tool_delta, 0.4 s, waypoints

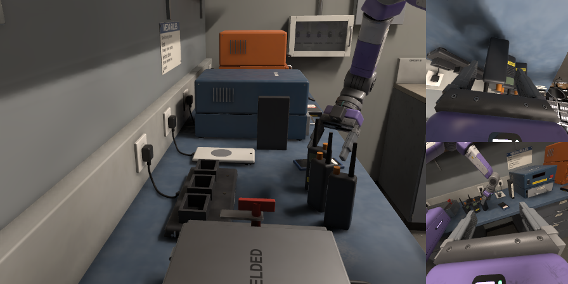R 808 170 878, -96 7 28, 28 5 96, 94. L 301 339 879, -47 75 -46, 70 0 -71, 82. Camera 446, 0 33 94, 100 1 0

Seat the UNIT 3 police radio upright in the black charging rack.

R500500500 L483500543501500501500
